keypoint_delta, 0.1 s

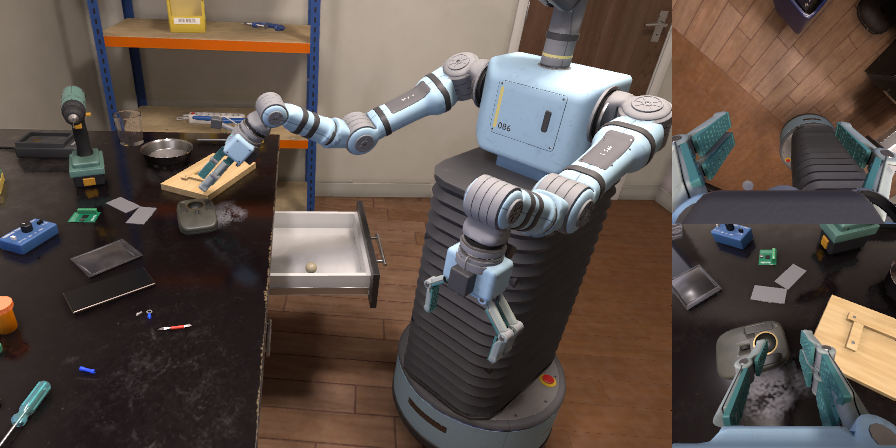R -279 524 1072, -66 75 -5, -7 0 100, 41. L 226 535 591, 0 100 0, -66 0 75, 120. Camera 1355, 2 51 86, 100 -5 0

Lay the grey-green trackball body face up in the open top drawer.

R491507499502501498500501498 L500500500
